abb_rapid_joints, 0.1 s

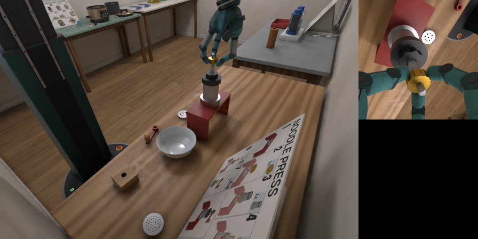R joints -24 55 32 -12 -68 -147, 593 232 282, -29 3 -96, -95 9 29, 27, tips 0 -22 152, 19 11 152, -19 11 152. Torso joints 839. Base. Camera 828 -334 526, -43 64 -64, 85 53 -5
MoveAbsJ [-24.3,55.4,32.4,-12.1,-67.8,-147.5], vmax, fine, tool0;
g_MoveTo 27.3;
Set_thumb [0.0,-22.5,151.8];
Set_index [18.9,10.9,152.0];
Set_middle [-18.7,10.8,151.9];
Set_torso [838.8];
Set_base [0.0,0.0,0.0];

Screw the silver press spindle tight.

MoveAbsJ [-24.4,55.2,33.2,-20.0,-76.1,-119.3], vmax, fine, tool0;
g_MoveTo 12.8;
Set_thumb [0.0,-11.5,147.8];
Set_index [3.9,1.9,145.1];
Set_middle [-4.7,2.8,144.9];
Set_base [-0.1,0.0,0.0];
